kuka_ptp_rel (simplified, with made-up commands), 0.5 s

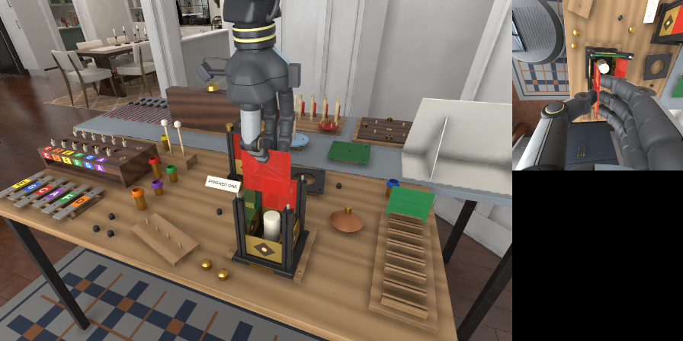R joints 9 7 -22 119 7 49 -28, 531 -249 311, 12 -2 -99, 99 -12 12, 0, tips 0 -11 175, 30 9 178, 0 9 177, -30 9 177. Torso joints 481. Base. Camera 99 -362 541, 81 25 -53, 27 -96 -4

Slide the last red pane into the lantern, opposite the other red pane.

PTP_REL {A1 0.07, A2 0.65, A3 0.28, A4 1.65, A5 0.50, A6 -2.24, A7 -0.30}
